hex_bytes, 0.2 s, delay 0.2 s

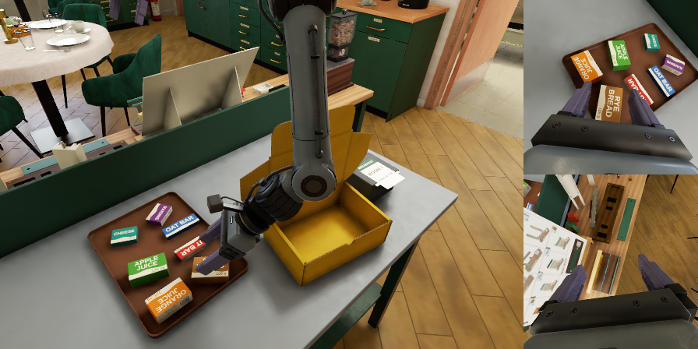R -436 259 1128, -26 86 -43, -91 -6 42, 94. L -113 543 418, -71 71 -4, -6 0 100, 67. Base. Camera 628, 0 63 78, 100 0 0

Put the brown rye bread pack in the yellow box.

800800800800800800000775809889800800800498800800800
